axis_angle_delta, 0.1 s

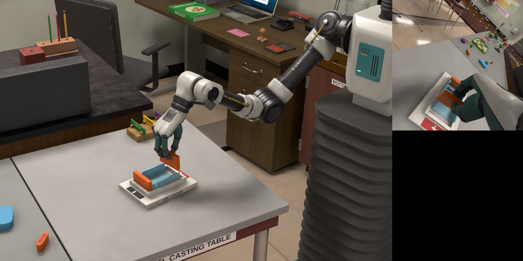R 595 -326 115, 0 0 -100, 100 3 0, 8, tips 15 36 124, 24 59 125, 6 59 125, -10 43 56, -22 41 51. Base. Camera 1615 877 1058, -60 -64 -48, -73 68 1

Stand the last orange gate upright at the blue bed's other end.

position: 0.1 0.0 -0.1; rotation: 0.17 0.96 -0.24 0.1; gripper: 0.0; thumb: 0.0 1.1 -0.3; index: -0.1 -0.5 -0.2; middle: 0.0 -0.6 -0.2; ring: 0.0 0.0 0.0; little: 0.1 -0.1 0.1
base: -0.7 2.0 -2.9
